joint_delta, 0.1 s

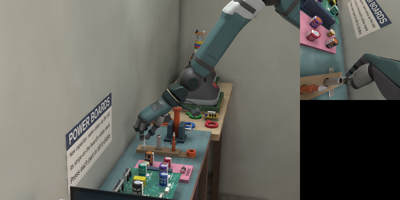R joints 4 45 102 -13 -30, 690 -53 52, 19 -32 -93, 94 33 8, 0, tips 15 36 124, 16 56 126, 6 44 75. Torso joints 533. Camera 935 1420 657, -17 -94 -31, -99 17 2

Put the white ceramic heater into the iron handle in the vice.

R500499500501500500t500502500i500499500m500500499
